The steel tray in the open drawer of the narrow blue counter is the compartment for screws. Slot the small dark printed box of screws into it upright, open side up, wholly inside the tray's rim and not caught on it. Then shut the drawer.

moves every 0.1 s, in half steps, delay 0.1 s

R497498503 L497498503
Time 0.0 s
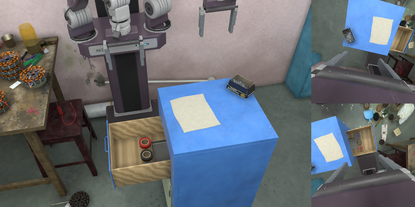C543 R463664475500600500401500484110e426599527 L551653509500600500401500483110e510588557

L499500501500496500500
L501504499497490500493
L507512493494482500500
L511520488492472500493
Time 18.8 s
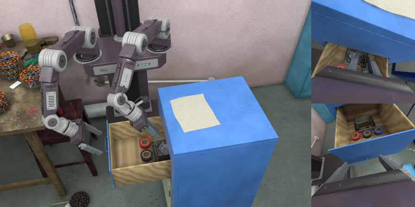C543 R419772465564576511516500401110e384668495 L489753462558582498516487402032e469664515

hold
R504498501 L500488506500500503500
R509498502 L499474510500500506500
R514498505 L496452516502500510500
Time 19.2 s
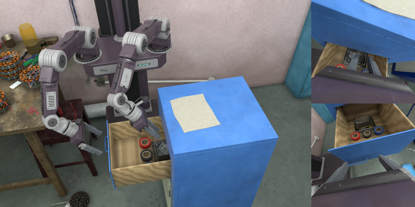C543 R419772465564576511516500401110e385668495 L489753462558582499516487402032e469663515

R521498506 L495432523505500515500
R533498508 L494414527508502518500
R546496509 L493402531507502520500
R560498512 L496400534507502520500
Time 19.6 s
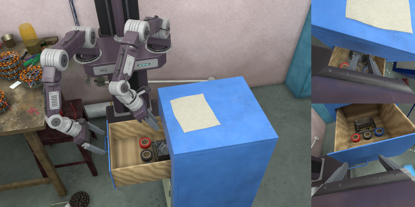C543 R423772466564576511516500401110e387667495 L488742465550586500516490402032e472650519

R571498514 L503402535508502521500
R586498516 L519414536507506520500
R596498517 L538428538505510515500
R600496518 L553446537503514511500
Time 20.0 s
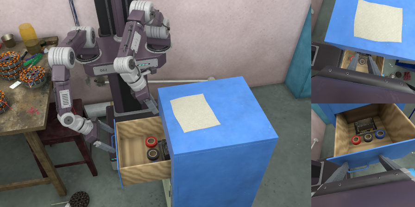C543 R438772468563577511516500401110e397665495 L489720473536593502514497401032e479634529

R600496518 L558460534503516508500
R598498517 L546476526502514504500
R598498517 L530486517501508501500
R593498517 L515492511501504501500
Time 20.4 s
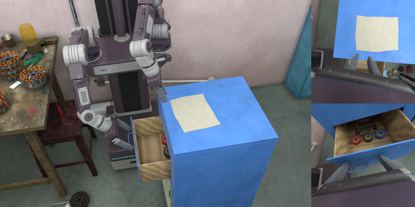C543 R456772471563577511516500401110e411664496 L498712479530595500504499400032e487625539

R586498516
R574498514
R563498511
R551498509
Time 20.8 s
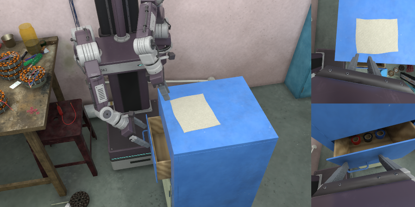C543 R477772475563577511516500401110e423665499 L501711480529596500501499400032e488624540

R544498508
R534496507
R527496506
R519498503
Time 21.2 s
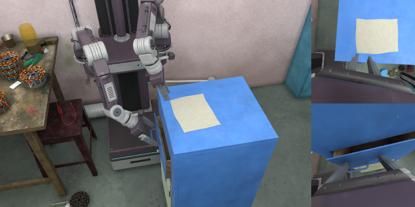C543 R486772476563577511516500401110e429666501 L501711480529596500501499400032e488624540

R513498504
hold
hold
hold
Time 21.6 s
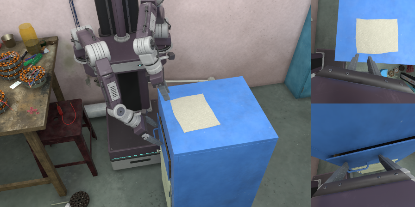C543 R489772477563577511516500401110e430666501 L501711480529596500501499400032e488624540

R501498501
R504498501
hold
R506498503
R506498503
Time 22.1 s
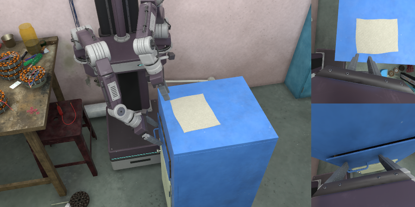C543 R490772477563577511516500401110e431666501 L501711480529596500501499400032e488624540

R506498503
R506498503
R506498503
R506498503
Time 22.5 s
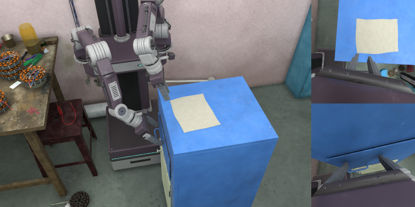C543 R491772477563577511516500401110e431667502 L501711480529596500501499400032e488624540

R506498503
R506498503
R509498502
hold
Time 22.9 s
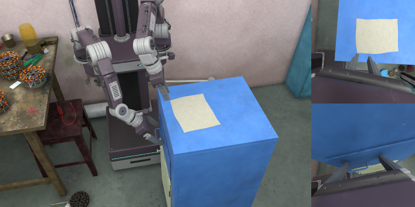C543 R491772477563577511516500401110e432667502 L501711480529596500501499400032e488624540

R501498501500500500500
hold
hold
hold
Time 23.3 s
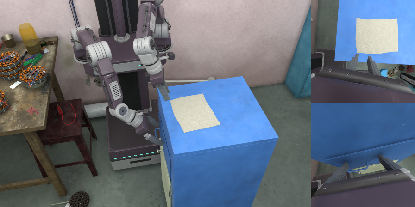C543 R491772477563577511516500401110e432666502 L501711480529596500501499400032e488624540

hold
hold
R492496500
R480492498
R459488495
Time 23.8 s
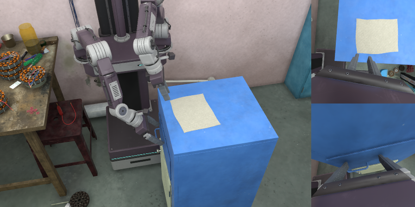C543 R491771477563577511517500401110e431666502 L501711480529596500501499400032e488624540

R443484491
R436482490
R437482491
R452486494
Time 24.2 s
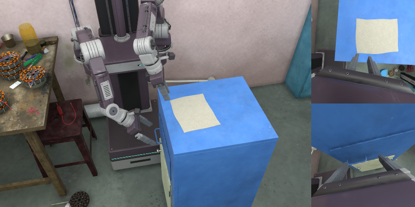C543 R480769475563577510516500401110e425662500 L501711480529596500501499400032e488624540

R469490496500500500500
R484496499
hold
hold
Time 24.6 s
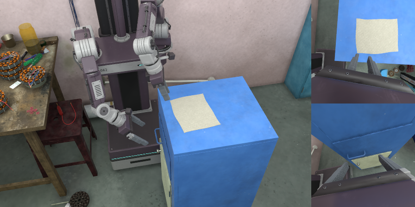C543 R473767474564577510516500401110e420660499 L501711480529596500501499400032e488624540

hold
hold
hold
hold
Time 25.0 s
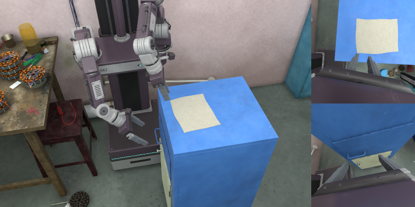C543 R473767474563577510516500401110e420660499 L501711480529596500501499400032e488624540

hold
hold
hold
hold
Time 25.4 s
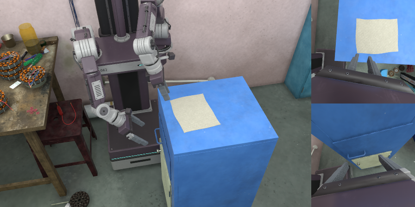C543 R473767474563577510516500401110e420660499 L501711480529596500501499400032e488624540

done
